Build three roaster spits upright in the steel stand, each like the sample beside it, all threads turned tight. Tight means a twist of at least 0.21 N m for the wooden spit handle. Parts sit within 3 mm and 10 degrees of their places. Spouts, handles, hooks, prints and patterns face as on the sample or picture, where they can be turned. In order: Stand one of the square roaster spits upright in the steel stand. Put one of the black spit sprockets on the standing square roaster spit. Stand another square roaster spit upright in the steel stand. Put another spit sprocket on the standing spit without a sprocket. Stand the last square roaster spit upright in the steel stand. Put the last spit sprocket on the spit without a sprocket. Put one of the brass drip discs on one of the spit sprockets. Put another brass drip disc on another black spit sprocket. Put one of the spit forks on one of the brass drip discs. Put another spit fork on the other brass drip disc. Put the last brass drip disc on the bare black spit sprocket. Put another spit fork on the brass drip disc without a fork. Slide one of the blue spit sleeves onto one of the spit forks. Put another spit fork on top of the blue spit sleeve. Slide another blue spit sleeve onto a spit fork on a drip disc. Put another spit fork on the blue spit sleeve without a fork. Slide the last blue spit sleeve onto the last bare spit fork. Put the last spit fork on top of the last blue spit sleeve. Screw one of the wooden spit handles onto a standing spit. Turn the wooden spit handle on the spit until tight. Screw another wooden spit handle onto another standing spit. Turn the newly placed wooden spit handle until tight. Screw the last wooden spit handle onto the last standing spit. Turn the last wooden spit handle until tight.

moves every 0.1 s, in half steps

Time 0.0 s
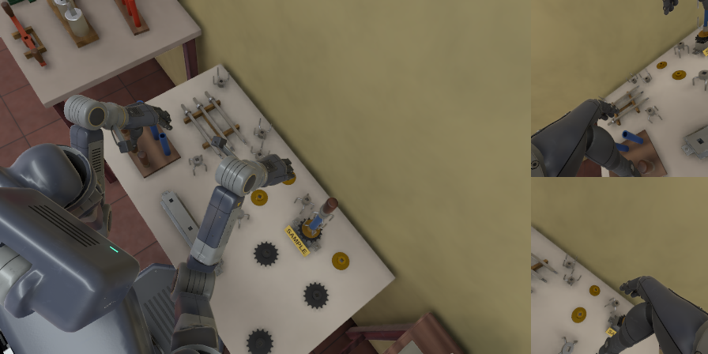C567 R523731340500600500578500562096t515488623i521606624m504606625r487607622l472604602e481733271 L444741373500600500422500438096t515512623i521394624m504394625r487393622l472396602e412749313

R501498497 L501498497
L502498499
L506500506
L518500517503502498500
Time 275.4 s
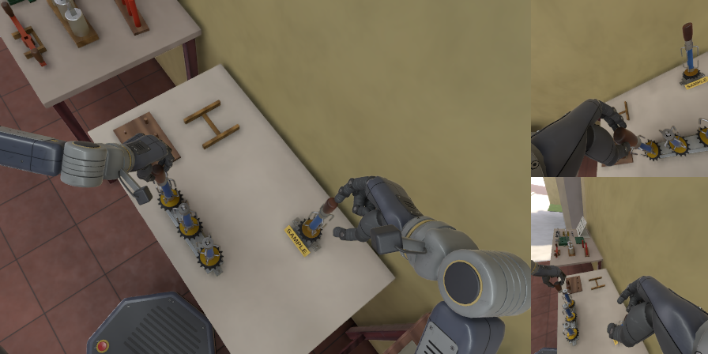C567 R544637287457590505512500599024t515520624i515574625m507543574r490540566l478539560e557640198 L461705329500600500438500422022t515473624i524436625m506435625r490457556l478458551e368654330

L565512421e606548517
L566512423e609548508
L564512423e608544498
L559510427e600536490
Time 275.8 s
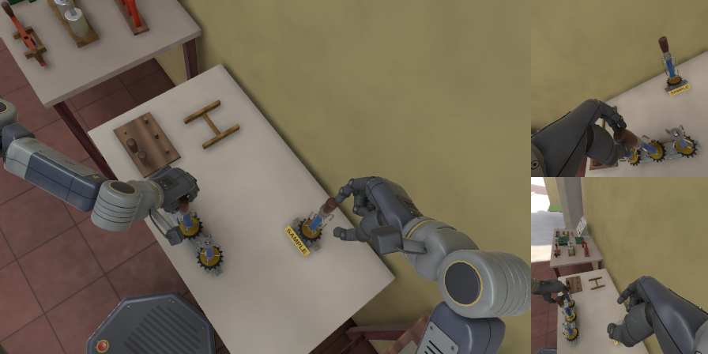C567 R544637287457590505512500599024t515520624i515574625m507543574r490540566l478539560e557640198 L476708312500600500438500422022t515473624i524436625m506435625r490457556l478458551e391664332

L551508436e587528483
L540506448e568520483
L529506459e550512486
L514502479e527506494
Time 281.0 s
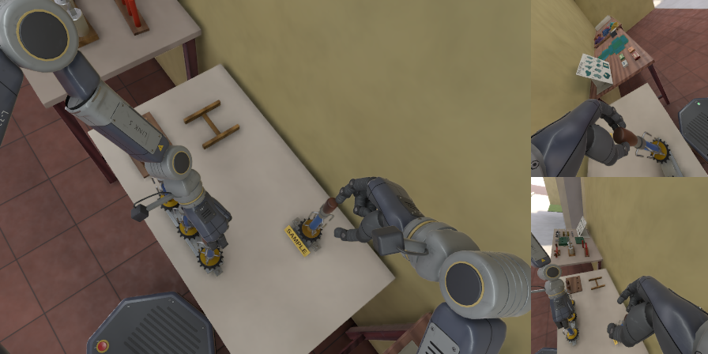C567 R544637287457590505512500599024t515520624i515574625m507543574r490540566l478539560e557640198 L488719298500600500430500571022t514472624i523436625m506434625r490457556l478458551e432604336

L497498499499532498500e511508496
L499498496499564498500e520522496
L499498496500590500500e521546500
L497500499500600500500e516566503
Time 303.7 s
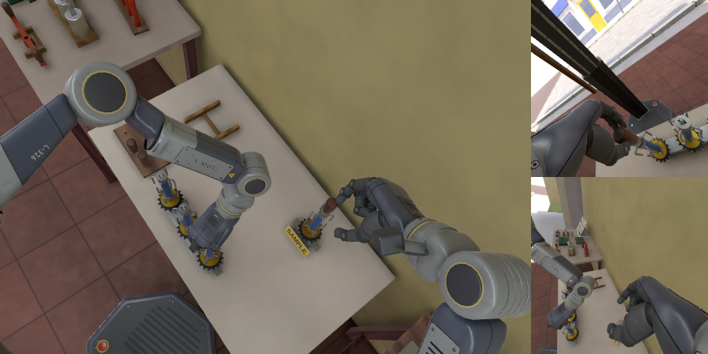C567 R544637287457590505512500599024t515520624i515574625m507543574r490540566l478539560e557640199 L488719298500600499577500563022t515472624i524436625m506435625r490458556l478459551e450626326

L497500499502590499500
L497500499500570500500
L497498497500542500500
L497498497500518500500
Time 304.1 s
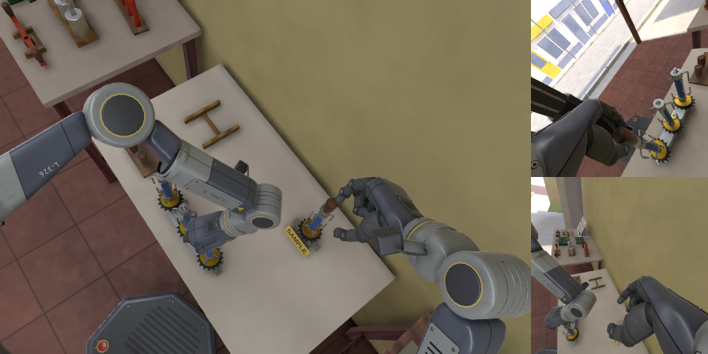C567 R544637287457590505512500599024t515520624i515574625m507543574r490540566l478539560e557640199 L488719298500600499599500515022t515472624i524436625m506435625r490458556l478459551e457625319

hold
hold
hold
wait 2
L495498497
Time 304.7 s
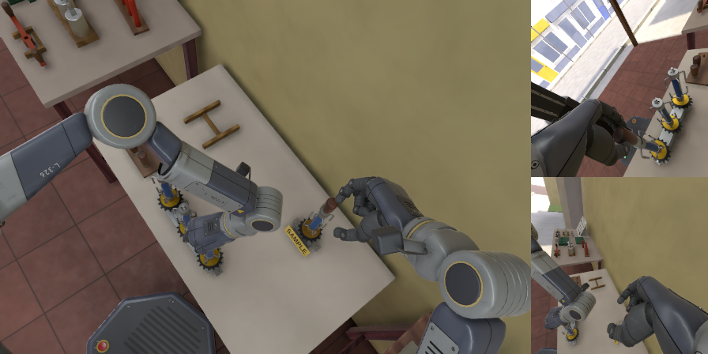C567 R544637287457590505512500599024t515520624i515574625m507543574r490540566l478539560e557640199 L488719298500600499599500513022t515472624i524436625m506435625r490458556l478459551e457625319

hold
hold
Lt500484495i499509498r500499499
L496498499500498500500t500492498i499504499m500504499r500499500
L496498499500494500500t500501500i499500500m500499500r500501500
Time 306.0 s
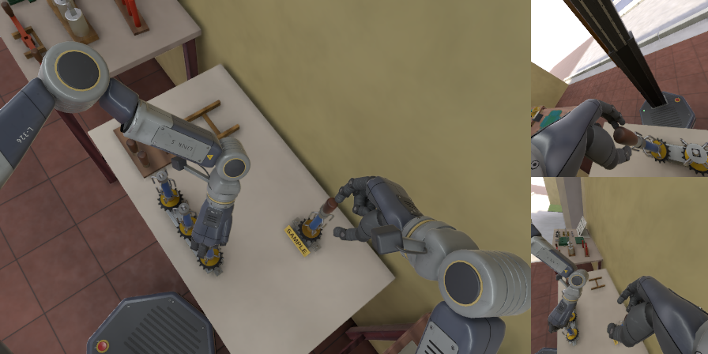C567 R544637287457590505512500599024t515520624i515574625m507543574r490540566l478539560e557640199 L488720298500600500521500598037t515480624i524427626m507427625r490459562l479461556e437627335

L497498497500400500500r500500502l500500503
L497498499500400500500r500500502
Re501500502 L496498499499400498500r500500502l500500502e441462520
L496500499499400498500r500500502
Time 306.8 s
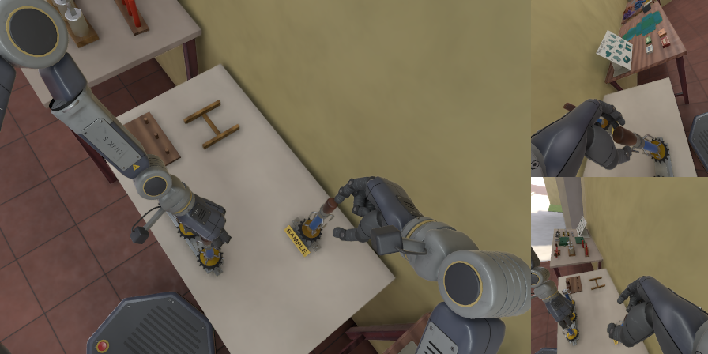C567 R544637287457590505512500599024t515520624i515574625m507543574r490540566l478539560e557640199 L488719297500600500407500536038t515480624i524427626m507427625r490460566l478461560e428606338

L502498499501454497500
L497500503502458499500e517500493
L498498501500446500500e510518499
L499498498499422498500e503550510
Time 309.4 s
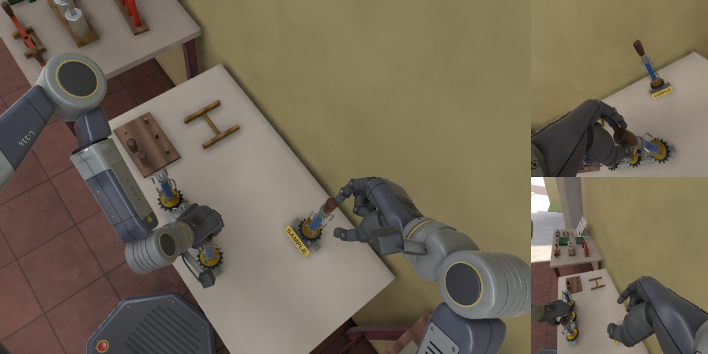C567 R544637287457590505512500599024t515520624i515574625m507543574r490540566l478539560e557640199 L488719298500600500437500422025t514476625i524436626m507436626r490460566l478461560e434635336

Lt502486497i498506498m500504498r500500497l501500497
Lt502482495i499507497m499505497
Lt502484496r500500497
L496498501502510499500t502483496i499509498m500508497r500500497l501500497
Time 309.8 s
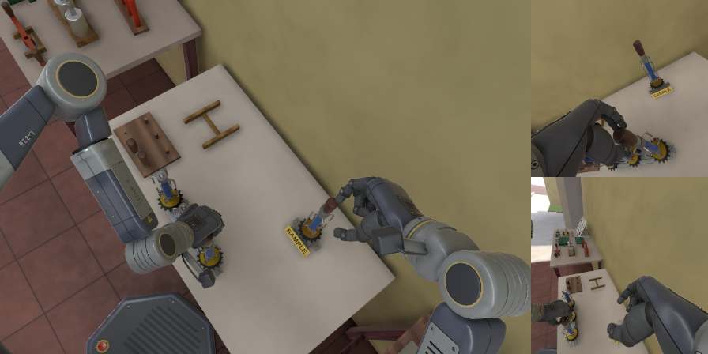C567 R544637287457590505512500599024t515520624i515574625m507543574r490540566l478539560e557640199 L488720298500600500437500423022t515473624i524436625m506435625r490460562l479461557e434635336

L496498501502532499500i498510498m500509497e485474511
L498498501500558500500r500500497l500500498e469452520
L497498499500582500500t500483495r500499497l500500498e455436524
L496500499500596500500t500481495i498510497l500500498e443440524
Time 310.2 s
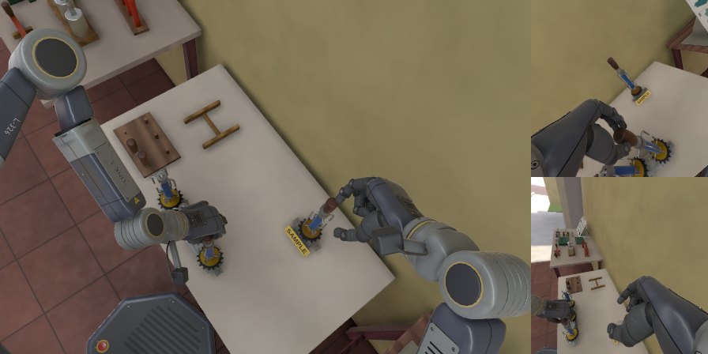C567 R544637287457590505512500599024t515520624i515574625m507543574r490540566l478539560e557640199 L488720298500600501407500462022t516473625i524437626m506436625r490459559l479461554e428625340

L496500499500600500500r500499498l500499498
L496500501499600498500r500499498
L498500501497602499500
L500498500500602500500
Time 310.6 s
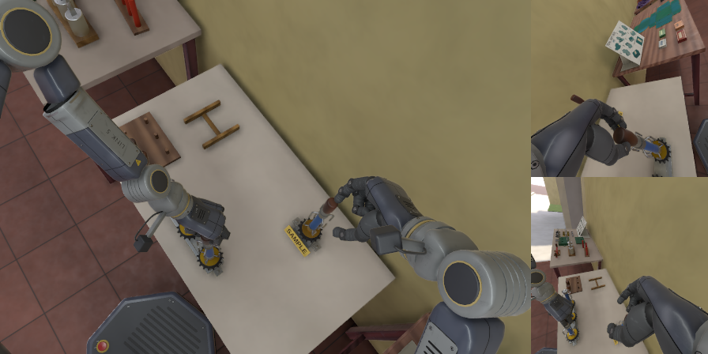C567 R543637287457590505512500599024t515520624i515574625m507543574r490540566l478539560e557640199 L488720298500600500407500537022t515473625i524437626m506436625r490458557l479460552e423611341

L500500500500602500500r499499499l500499499e549462474
L499498498500602500500e539498484
L497498499500602500500e524532497
L496500499500602500500e518558503
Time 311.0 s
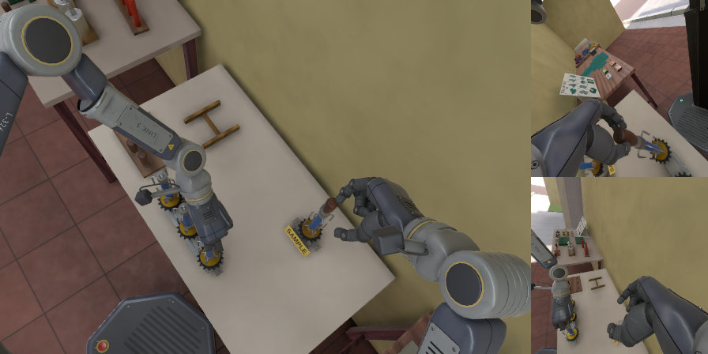C567 R544637287457590505512500599024t515520624i515574625m507543574r490540566l478539560e557640198 L488720298501600500460500592022t515473625i524437626m506435626r490458556l478459551e431609337

L496500501500602500500e523574499
L498500501500600500500e531580492
L500500500500600500500t499482495
L499500498503600501500
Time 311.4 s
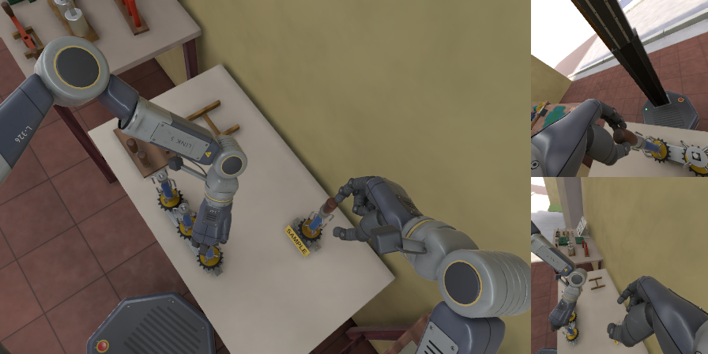C567 R544637287457590505512500599024t515520624i515574625m507543574r490540566l478539560e557640198 L488720298501600500535500594022t515473625i524437626m506435626r490458556l478459551e438623335

Re502500506 L499500496502602499500e574524448
L499500496500602500500e560530452
L499500498500602500500
L499500498500592500500
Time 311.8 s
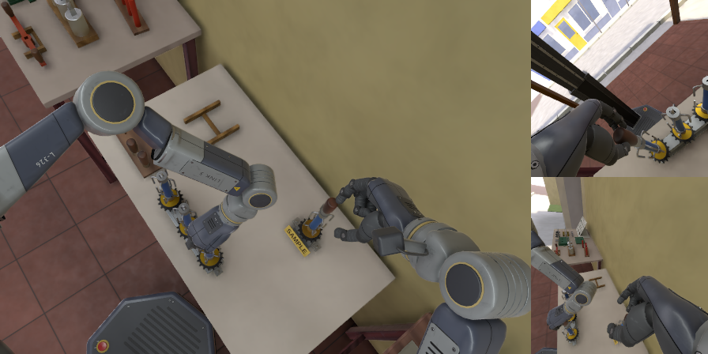C567 R544637287457590505512500599023t515520624i515574625m507543574r490540566l478539560e557640199 L488720298500600499590500543022t515473625i524437626m506435626r490458556l478459551e452627325

L499500498500574500500
L497500497502550499500
L497500497502524499500
L497500499500506500500
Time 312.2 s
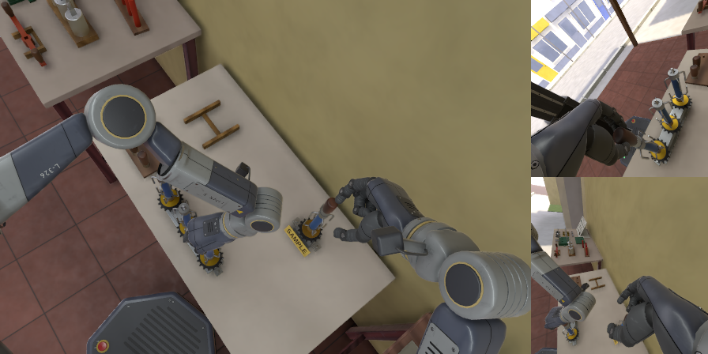C567 R544637287457590505512500599024t515520624i515574625m507543574r490540566l478539560e557640199 L488720298500600500599500513022t515473625i524437626m506435626r490458556l478459551e457625319

L497500499
hold
hold
Lt500485496i499508498m500507498
L496500499500494500500t500494499i500503499m500503499
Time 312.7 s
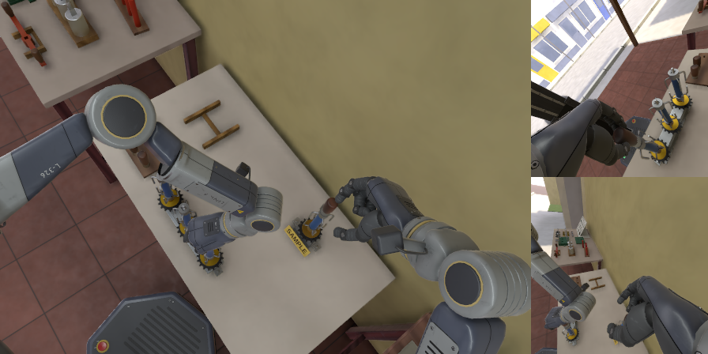C567 R544637287457590505512500599024t515520624i515574625m507543574r490540566l478539560e557640199 L488720298500600500599500514022t514473625i524437626m506435626r490458556l478459551e457626319

L496500499500474500500t500501500i500499500m500499500
L496500499499452498500t500502500i499498500m500498500
L496500499499428498500t501503500i499497500m500497500
L496500501500408500500t501504500i500496500m500496500
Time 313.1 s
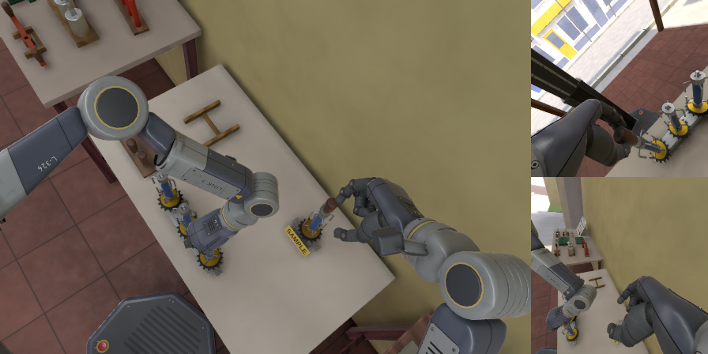C567 R544637287457590505512500599024t515520624i515574625m507543574r490540566l478539560e557640199 L488720298500600500588500547027t514476625i524434626m506433626r490458556l478459551e453627324

L498498501500402500500t501506499i500491499m500494499r500502503l501502502
L496498499499400498500t500503499i500494499r500502506l501502505e433498553
L495498497499400498500t500501500r500502506l501502505
L496498499500400500500r500500503l500500502
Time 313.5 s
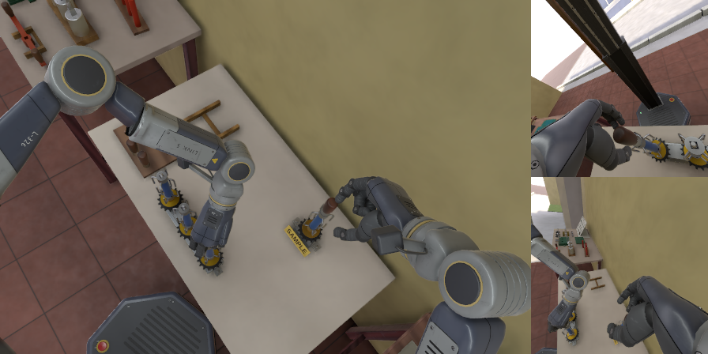C567 R544637287457590505512500599024t515520624i515574625m507543574r490540566l478539560e558640199 L488720298500600500531500595038t515480624i524427625m506427625r490460561l479461556e438627335

L497498499500400500500r500500502l500500502
L496498499499400498500r500500502
L496498499499400498500
L497500499499400498500r500500502l501500502
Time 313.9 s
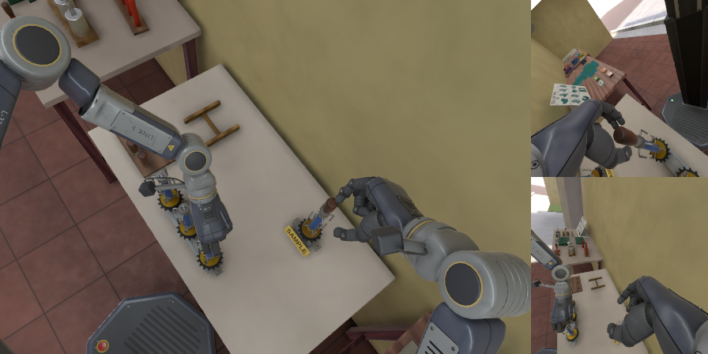C567 R544637287457590505512500599024t515520624i515574625m507543574r490540566l478539560e558640199 L488720298500600500456500590038t515480625i524427625m506427625r490460564l478461557e422621342

L499500498499400498500r500500502
L499498498500404500500
L499498498500422500500l500500501
L502498499501440497500e543466478
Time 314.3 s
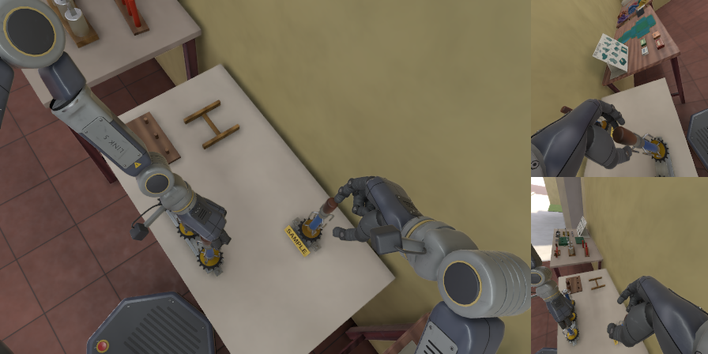C567 R544637287457590505512500599024t515520624i515574625m507543574r490540566l478539560e558640199 L488720298499600500409500541038t515480625i524427625m506427625r490460566l479461559e428606338

L503498501501448497500
L497500503502448499500e522504491
L498500501499432498500e511528501
L498498501499412498500e498568513
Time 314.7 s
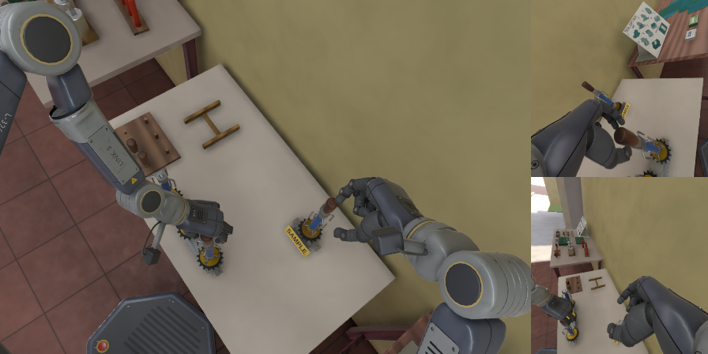C567 R544637287457590505512500599024t515520624i515574625m507543574r490540566l478539560e557640199 L488720298501600500400501504038t515480625i524427625m506427625r490460566l479461560e432607336

L497500499500402500500e486612521
L496500499501402502500
L494500500501416502500
L498500501502436499500
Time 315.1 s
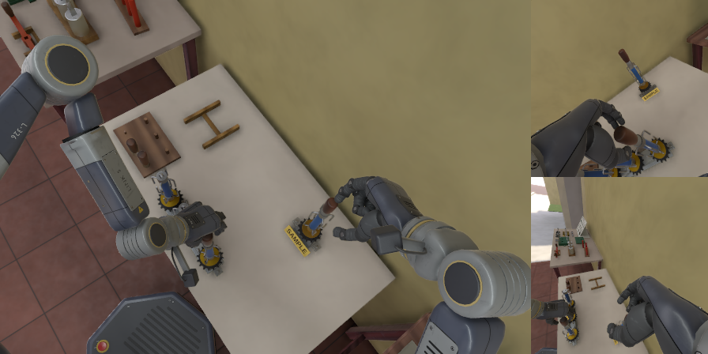C567 R544637287457590505512500599024t515520624i515574625m507543574r490540566l478539560e557640198 L487720298500600500426500433038t515480625i524427625m506427625r490460566l479461560e433628337

L500500500502464499500
hold
L498498501
L498498501500500500500
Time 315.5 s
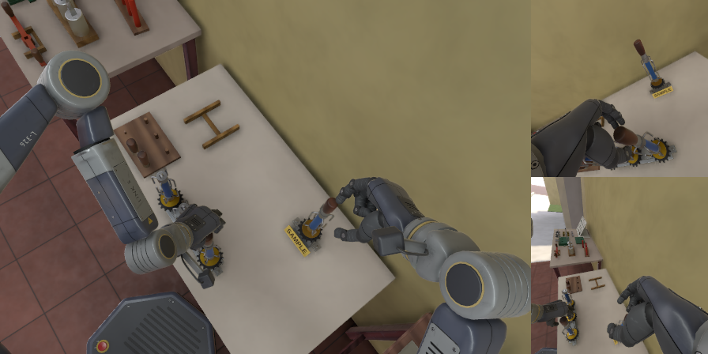C567 R544637287457590505512500599024t515520624i515574625m507543574r490540566l478539560e557640198 L488720298500600500438500422038t515480625i524427625m506427625r490460566l479461560e435632336

hold
hold
Lt500496499i500502500m500503500
Lt500494499i500504500m500504500
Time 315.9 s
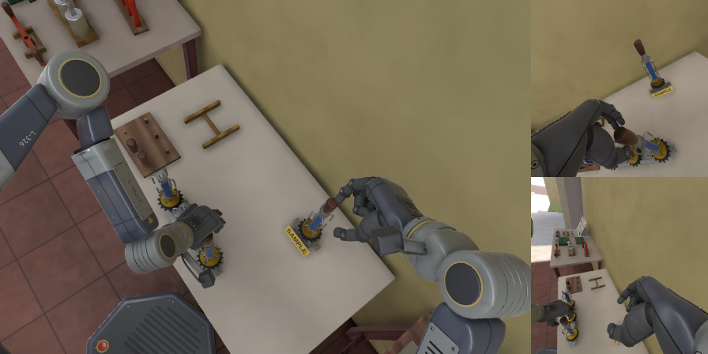C567 R544637287457590505512500599024t515520624i515574625m507543574r490540566l478539560e557640198 L488720298500600500438500422034t515478624i524428625m506428625r490460566l479461560e436632336

Lt500495500m500504500
Li500504500m500504500
Lt500497500i500504500m500504500
Lt500496500i500504500m500504500
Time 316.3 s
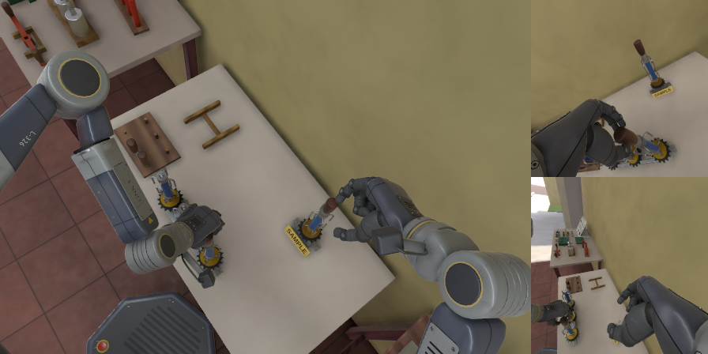C567 R544637287457590505512500599024t515520624i515574625m507543574r490540566l478539560e557640198 L488720298500600500438500422026t515474624i524433625m506433625r490460566l479461560e436632336

Lt500501500i500504500m500504500
Lt500499500i499500500m500501500
Lt501491498i499502499m500503499r500500499l500500499
Lt502483496i499505499m500505498r500500497l501500497
L496500499500502500500t502482495i499507498m500507497
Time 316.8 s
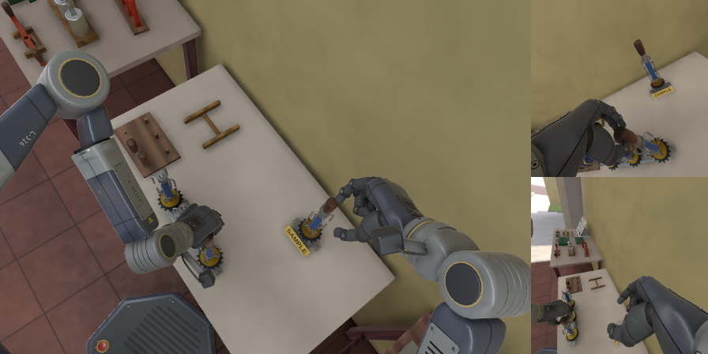C567 R544637287457590505512500599024t515520624i515574625m507543574r490540566l478539560e557640198 L488720298500600500438500422023t515472624i523434625m506434625r490460564l479461558e436632336

L496500499500522500500i499509498m500508497r500500497l501499497e492480507
L498500501499546498500m500509497r500500497l501499497
L498498501499570498500t500484495
L496500499500590500500r500500497l500500498e436458529
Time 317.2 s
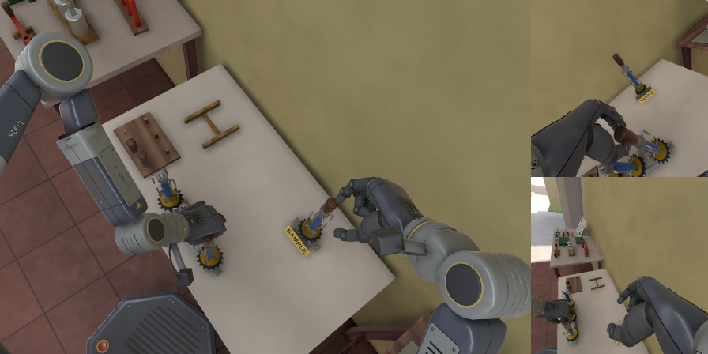C567 R544637287457590505512500599024t515520624i515574625m507543574r490540566l478539560e557640199 L488720298500600500411500453022t516472624i523434625m506435625r490460561l479460554e430626339

L496500499500600500500e429458527
L496500499500602500500r500499497l500500498
L497500499500600500500
L499500498499600498500
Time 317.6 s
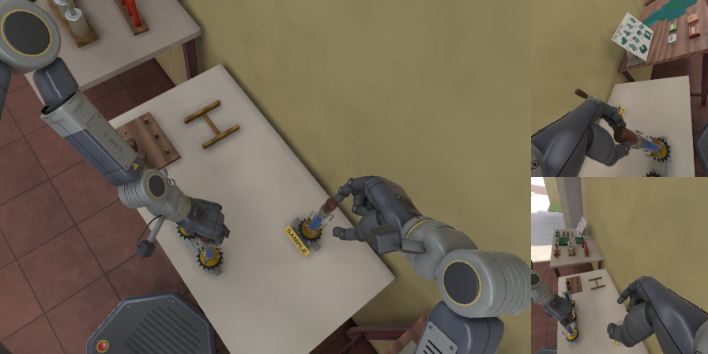C567 R543637288457590505512500599024t515520624i515574625m507543574r490540566l478539560e557640199 L488720298500600501404500528022t516472624i523434625m506435625r490459558l479460552e422613341

L499500498499602498500r500499499l500499499
L499498498500602500500e549476476
L499498498498600501500e539508486
L495500497499600503500r499499499l500499499e523544499
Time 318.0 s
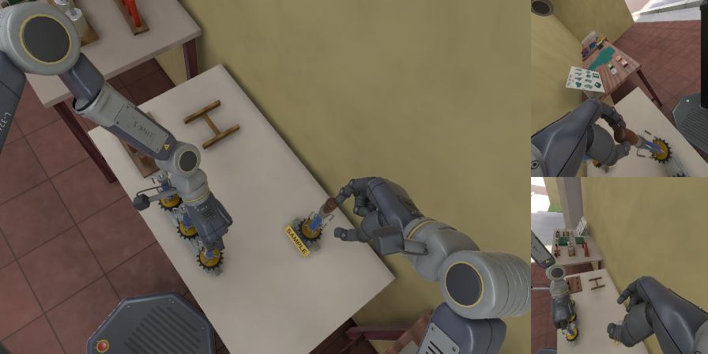C567 R544637287457590505512500599024t515520624i515574625m507543574r490540566l478539560e557640199 L488720298501600500452501587022t516472624i523434625m506435625r490458557l478459552e431608337

L495498497501602502500e520568502
L496498499500600500500e524576497
L497500499500600500500e543568482
L497500499501600502500
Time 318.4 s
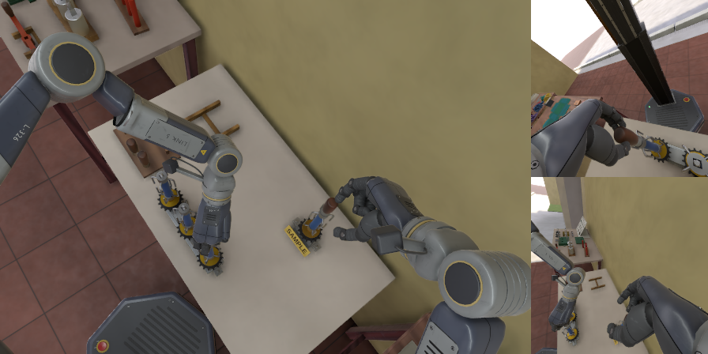C567 R544637287457590505512500599023t515520624i515574625m507543574r490540566l478539560e557640199 L488720298501600500526500596022t516472624i523434625m506435625r489458556l478458551e437622336

Re500498500 L497500497501600502500e569532453
L497500497500600500500e561530454
L495500497502600499500
L496500499502598499500
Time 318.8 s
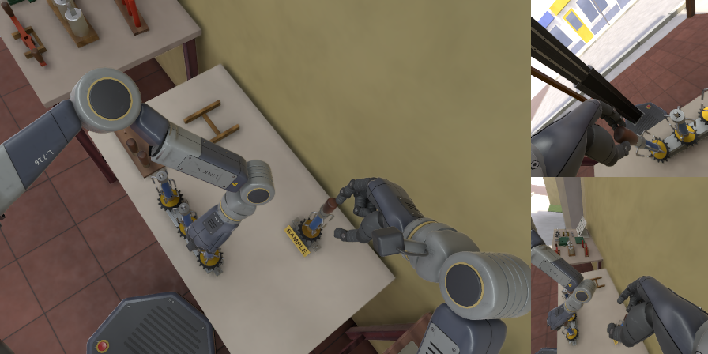C567 R544637287457590505512500599024t515520624i515574625m507543574r490540566l478539560e557640199 L488720298501600500586500551022t516472624i523434625m506435625r489458556l478458551e451627326

L496500499500584500500t499483496r500499500
L496498499500564500500
L496500499500536500500
hold
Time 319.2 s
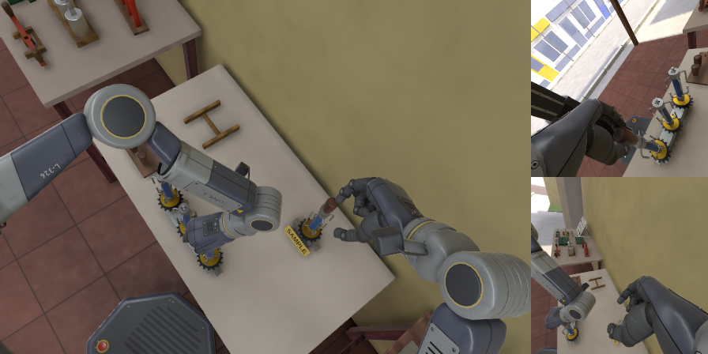C567 R544637287457590505512500599024t515520624i515574625m507543574r490540566l478539560e558640199 L488720298500600499599500513022t515472625i523435625m506435625r490457556l478458551e457625319

hold
L497500499t500486496i500506498m499506497
L497500499502494499500t500495499i500502499m500503499
L497500499500474500500t500501500i500499500m500499500
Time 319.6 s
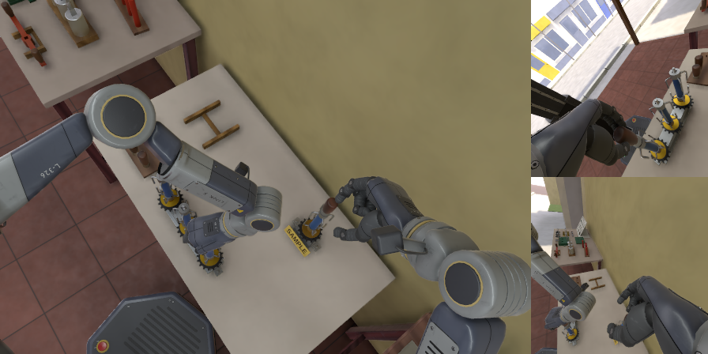C567 R544637287457590505512500599023t515520624i515574625m507543574r490540566l478539560e558640199 L488720298500600500598500518023t514473625i524434625m506434625r490457556l478458551e457625319

L497500499500452500500t500502500i499498500m500498500
L496500499500426500500t501503500i499497500m500497500
L496498499500406500500t501504500i500496500m500496500
L496498501499398498500t501505500i500495500m500495500r500500503l500501501
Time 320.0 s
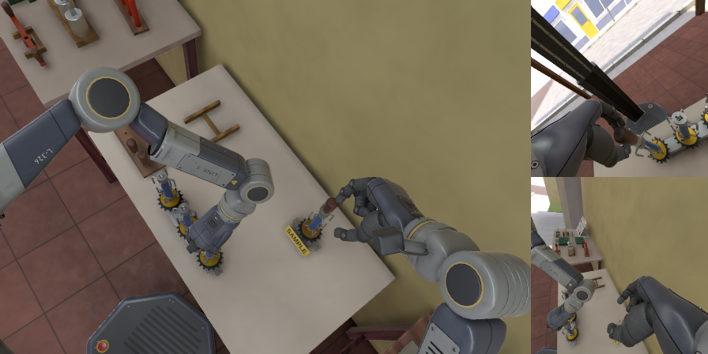C567 R544637287457590505512500599024t515520624i515574625m507543574r490540566l478539560e558640199 L488720298500600500571500571032t515477625i523430625m506430625r490457556l478458551e450627326

L496498499499396498500m500496500r500502506l501502505
L496498499499396498500i500498500r500501504l501501504e422490552
L497498499499396498500r500503504l500501503
L497498499500396500500r500502504l500500502
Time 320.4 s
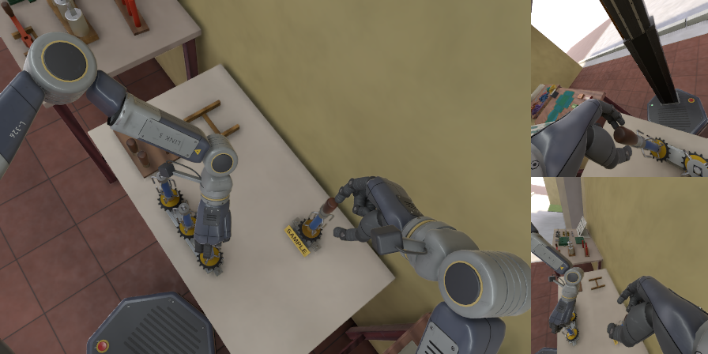C567 R544637287457590505512500599024t515520624i515574625m507543574r490540566l478539560e557640199 L488720298500600501498499600037t515480625i523427625m506427625r490460562l478460555e433625338

L497498499500396500500
L496498499499396498500l501500502
L495500497499396498500r500499502
L497500497499396498500l500500502
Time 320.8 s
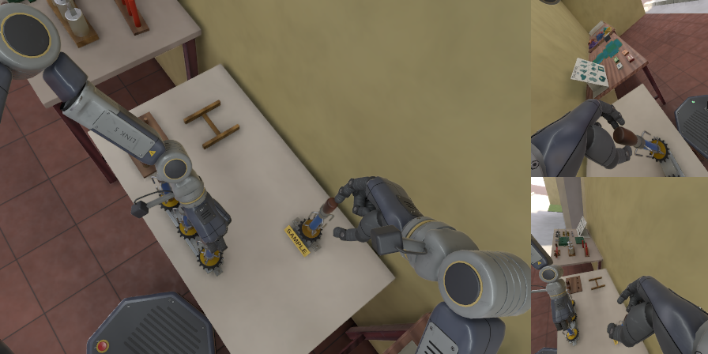C567 R543637287457590505512500599024t515520624i515574625m507543574r490540566l478539560e557640198 L488720298500600500427500568037t515480625i523427625m506427625r490460566l479461558e421616342

L499498498499400498500l500500502
L502498499499420498500e560446464
L502498499501440497500e536480480
L500500500502450499500e520500492
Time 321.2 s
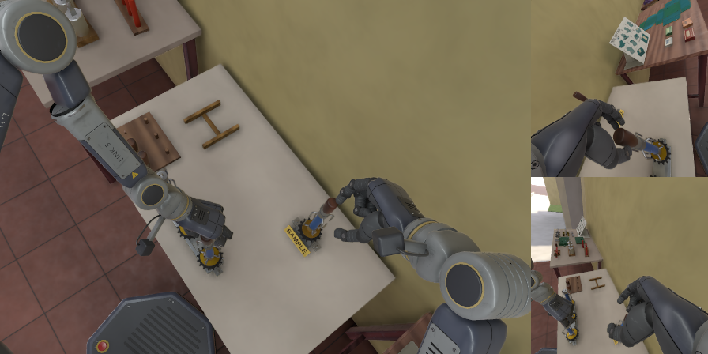C567 R544637287457590505512500599024t515520624i515574625m507543574r490540566l478539560e557640199 L488720297501600500402501518037t515480625i523427625m506427625r490460566l478461559e431605336

L497500503500452500500
L498498501499436498500e509530503
L499498498502412499500e497578518
L497500499501400502500e486626521
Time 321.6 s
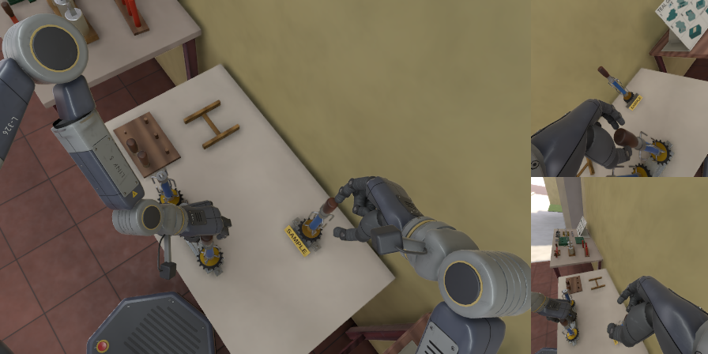C567 R544637287457590505512500599024t515520624i515574625m507543574r490540566l478539560e558640199 L488720298501600500407501462038t515480625i523427625m506427625r490459566l478461559e432614337

L496502499501398502500
L496500501500410500500
L497498499502428499500
L500500500502456499500
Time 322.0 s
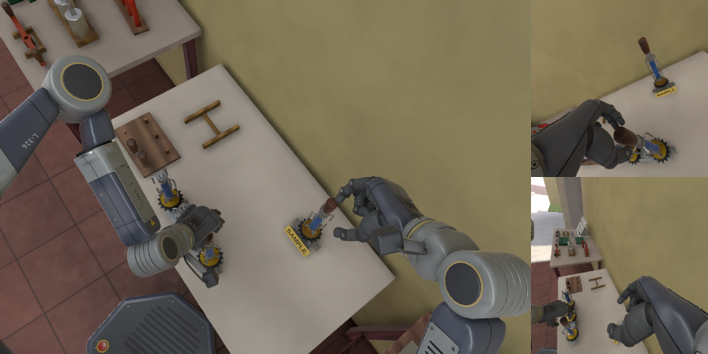C567 R544637287457590505512500599024t515520624i515574625m507543574r490540566l478539560e558640199 L488720298500600500446500416038t515480625i523427625m506427625r490459566l478461559e436635335

L498500501500484500500
hold
hold
Lt500498500i500501500m500502500
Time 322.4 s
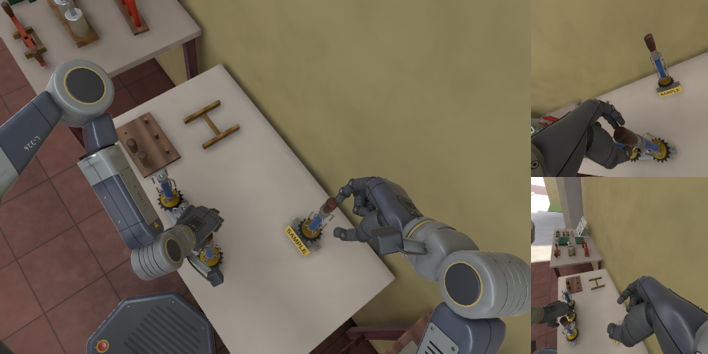C567 R544637287457590505512500599024t515520624i515574625m507543574r490540566l478539560e558640199 L488720298500600500449500414037t515480625i523427625m506427625r490459566l478461559e437636335

Lt500494500i500504500m500505500
Lm500505500
Lt500495500i500504500m500505500
Lt500495500i500504500m500505500
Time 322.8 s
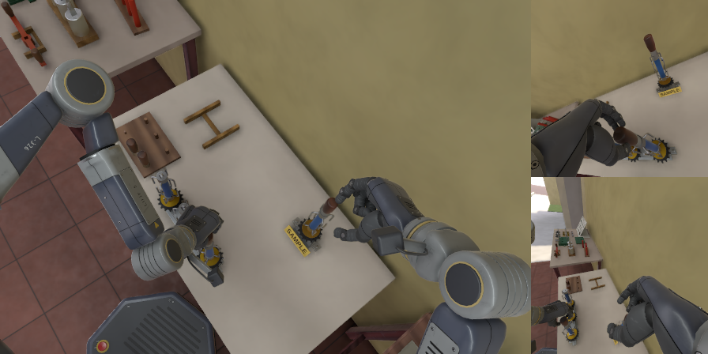C567 R544637287457590505512500599024t515520624i515574625m507543574r490540566l478539560e558640199 L488720298500600500449500414027t515474625i523432625m506433626r490459566l478461559e437636335

Lt500500499i500504500m500505500
Li500504500m500500499
L497500499i500505500
Lt500497500i500501500m500502499
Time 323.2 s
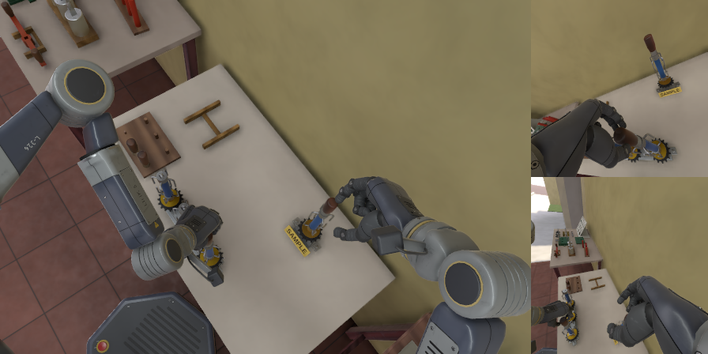C567 R544637287457590505512500599024t515520624i515574625m507543574r490540566l478539560e558640199 L488720298500600500449500414026t515475624i524435626m506434625r490459566l478461559e437636335

Lt502482496i499507498m500510498r500500498l501500499
Lt503471491i498512496m499515495r500500497l501500497
L497498499500516500500t503472490i498513495r500500497
L497498499500540500500t503471490i498514495m499516494r500500497l501500497e479472515
